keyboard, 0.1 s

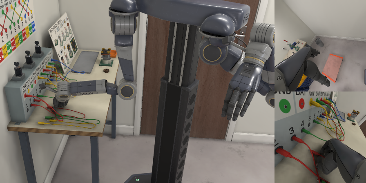R -404 889 1314, -36 93 0, -1 0 100, 5, tips 18 33 107, 18 62 108, 6 44 73, -10 40 64, -21 39 58. L 320 480 765, 0 100 0, 58 0 81, 96, tips 15 12 123, 21 -106 124, 4 -106 125, -13 -107 122, -28 -104 102. Base. Camera 885, 2 50 87, 100 -5 0

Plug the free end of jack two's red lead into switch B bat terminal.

R> f1 z2 middle 0 1 1
